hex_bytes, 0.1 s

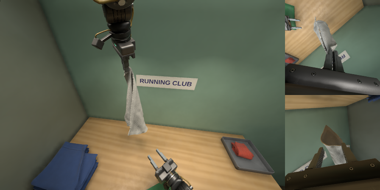R 65 614 296, -57 -1 82, -82 0 -57, 51. L -72 158 436, 0 95 31, -47 -27 84, 4. Base. Head 0 34. Camera 1660, 0 57 82, 100 0 0

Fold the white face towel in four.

800800800800800800897800800800800800800F3F800800800800800
